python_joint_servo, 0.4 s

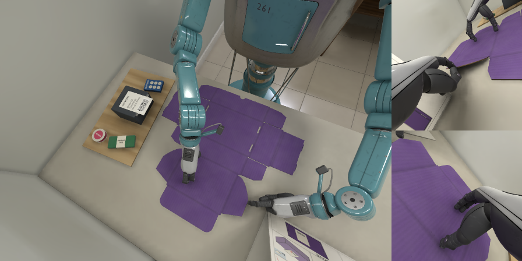R joints 58 4 -46 59 20 -61 27, 654 -56 17, 1 0 -100, 98 21 1, 72, tips 13 2 125, 21 88 126, 4 91 125. L joints 59 25 -39 42 94 -56 -60, 646 213 14, 5 -31 -95, -67 69 -26, 0, tips 32 -78 94, 29 -108 119, 6 -40 64. Torso joints 273. Base. Camera 721 59 657, -28 -25 -93, -46 88 -10
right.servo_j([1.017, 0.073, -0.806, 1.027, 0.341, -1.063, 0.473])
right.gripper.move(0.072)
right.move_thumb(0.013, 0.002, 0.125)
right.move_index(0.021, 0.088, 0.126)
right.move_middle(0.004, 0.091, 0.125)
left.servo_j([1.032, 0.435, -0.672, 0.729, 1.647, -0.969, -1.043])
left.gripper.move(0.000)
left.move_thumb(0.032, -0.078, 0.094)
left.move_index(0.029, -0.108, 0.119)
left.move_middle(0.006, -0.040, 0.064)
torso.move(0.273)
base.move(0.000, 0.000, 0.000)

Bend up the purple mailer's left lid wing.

right.servo_j([1.008, 0.068, -0.809, 0.997, 0.342, -1.041, 0.469])
right.gripper.move(0.055)
right.move_thumb(0.015, 0.008, 0.125)
right.move_index(0.021, 0.089, 0.126)
right.move_middle(0.004, 0.091, 0.126)
left.servo_j([1.042, 0.452, -0.688, 0.809, 1.619, -0.982, -0.960])
left.move_index(0.033, -0.116, 0.117)
